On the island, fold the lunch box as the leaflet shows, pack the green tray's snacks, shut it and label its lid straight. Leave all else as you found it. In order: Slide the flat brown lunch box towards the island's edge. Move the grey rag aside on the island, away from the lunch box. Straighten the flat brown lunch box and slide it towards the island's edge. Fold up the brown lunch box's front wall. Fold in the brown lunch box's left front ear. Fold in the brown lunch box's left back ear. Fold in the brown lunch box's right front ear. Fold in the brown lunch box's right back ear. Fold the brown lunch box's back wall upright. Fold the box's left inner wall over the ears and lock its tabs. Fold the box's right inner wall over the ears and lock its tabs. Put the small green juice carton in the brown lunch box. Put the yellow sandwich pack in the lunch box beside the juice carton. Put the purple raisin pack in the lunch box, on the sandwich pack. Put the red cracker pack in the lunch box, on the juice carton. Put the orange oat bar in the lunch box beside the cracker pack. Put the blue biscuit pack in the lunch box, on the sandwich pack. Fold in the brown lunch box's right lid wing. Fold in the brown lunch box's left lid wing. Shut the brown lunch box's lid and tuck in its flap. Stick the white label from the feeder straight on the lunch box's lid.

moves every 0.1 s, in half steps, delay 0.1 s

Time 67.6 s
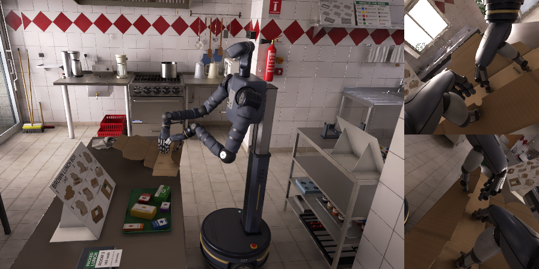C523 R446713696498600498498498400096t516493624i521606624m503606626r487607622l472604602e507667766 L457704674472596499596528504031t512479624i521434624m504432624r487433621l473430609e541682612

Rt501500499m503490502 L497502495499498496500t504485498i500502500
Rt500500499 L499492496t503485498i500502500m500501500
Rt499501500 L506486498501500504500t502488498i500501500r500499500
Rt499500500m501491502 L514484500500500510500t501496499i500498500m500499500
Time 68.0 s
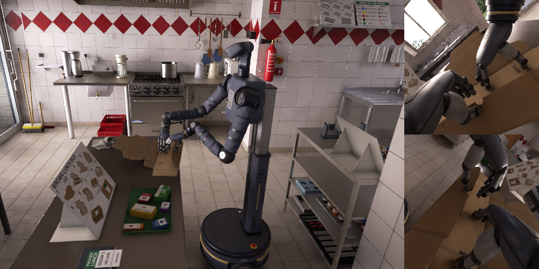C523 R446713696498600498498498400096t517492623i521606624m505606625r487607622l472604602e507667766 L458701673474597499596526504020t515470623i521436624m504433624r487430621l473428609e542682612

Rt498500500 L526484499499500516500t500508501i500492501m500495501r500497500l500497500
L539486500499500520500t500510501i500491501m500494501r500497500e537506479
L544486501498500521500t500510501i500494501e540506477
Rt497501500 L546484500498500521500t500507501
